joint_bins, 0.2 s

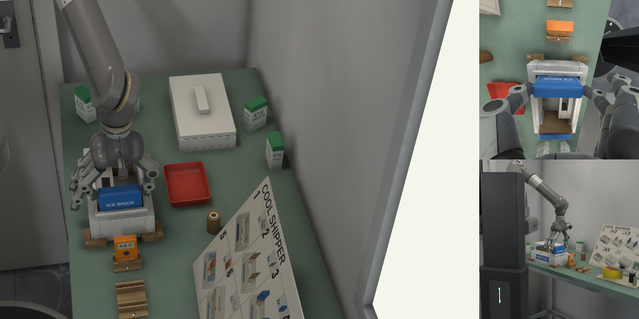R joints -30 58 -69 139 62 63 95, 341 -180 125, -3 2 -100, -85 52 4, 88, tips 0 -59 176, 30 95 176, 0 53 178, -30 95 176. Torso joints 873. Base. Camera -331 -1225 1394, 51 51 -69, 74 -67 4

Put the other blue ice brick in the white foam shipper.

132 133 136 127 139 126 124 123 128 128 128 128 128 128 128 128 128 128 128 128 128 128 128 128
